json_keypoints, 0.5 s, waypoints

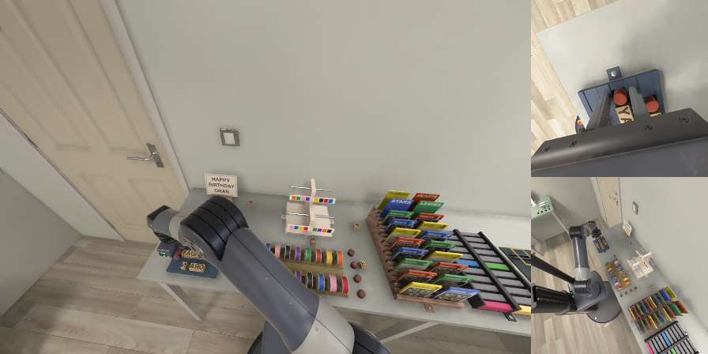R 336 544 35, 0 8 -100, 100 -2 0, 34. Base. Camera 25 164 729, 76 7 -65, 10 -100 0
{"arm": {"points": [335.6, 534.7, 154.8, 309.1, 544.8, 35.1, 362.7, 543.5, 35.2]}, "base": [0.0, 0.0, 0.000]}

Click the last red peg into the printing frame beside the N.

{"arm": {"points": [341.3, 509.8, 183.8, 314.5, 520.2, 64.3, 368.1, 519.2, 64.2]}, "base": [0.1, 0.0, 0.000]}
